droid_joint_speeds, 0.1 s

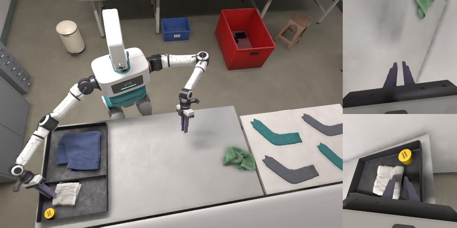R joints 40 65 -14 32 97 -75 -22, 513 -673 44, 62 28 -73, -29 -79 -54, 28. L joints 113 65 -106 121 -101 60 -25, 518 232 181, 54 -20 -82, 84 14 52, 18. Torso joints 320. Base. Camera 905 -150 1429, -38 25 -89, 44 89 7

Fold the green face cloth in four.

[0.12, 0.06, -0.01, -0.13, -0.03, -0.12, -0.08, 0.78, 0.00, 0.00, 0.00, 0.01, 0.00, 0.00, 0.00, 0.86, 0.000, 0.000, 0.000, 0.00]
